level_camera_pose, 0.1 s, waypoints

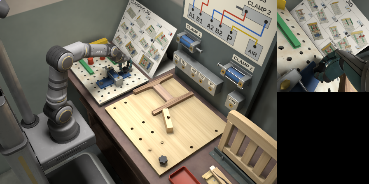R -76 1009 1176, -1 100 0, 72 1 69, 29, tips 13 18 104, 17 59 105, 3 60 105. Base. Camera 1078, 0 71 70, 100 0 0
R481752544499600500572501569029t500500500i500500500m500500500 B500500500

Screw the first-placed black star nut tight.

R481752544500600500600500509015t502522494i499483495m501491498
